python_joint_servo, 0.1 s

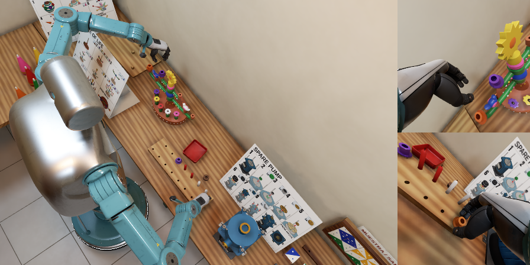R joints 17 72 -58 110 14 -33 64, 373 -353 45, -1 0 -100, 99 13 -1, 35, tips 15 22 125, 21 72 125, 4 71 125. L joints 87 64 -91 102 63 -52 41, 541 320 262, 0 -1 -100, -99 12 0, 29, tips 15 -25 124, 21 -69 126, 4 -69 125. Torso joints 375. Base. Camera 50 -596 1532, 31 34 -89, 85 -53 10
right.servo_j([0.304, 1.249, -1.020, 1.916, 0.239, -0.572, 1.109])
right.gripper.move(0.035)
right.move_thumb(0.015, 0.022, 0.125)
right.move_index(0.021, 0.072, 0.125)
right.move_middle(0.004, 0.071, 0.125)
left.servo_j([1.522, 1.115, -1.594, 1.778, 1.091, -0.909, 0.709])
left.gripper.move(0.029)
left.move_thumb(0.015, -0.025, 0.124)
left.move_index(0.021, -0.069, 0.126)
left.move_middle(0.004, -0.069, 0.125)
torso.move(0.375)
base.move(0.000, 0.000, 0.000)

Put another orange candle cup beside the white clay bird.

right.servo_j([0.303, 1.250, -1.019, 1.917, 0.238, -0.574, 1.110])
right.gripper.move(0.031)
right.move_thumb(0.015, 0.026, 0.125)
right.move_index(0.021, 0.069, 0.125)
right.move_middle(0.004, 0.069, 0.125)
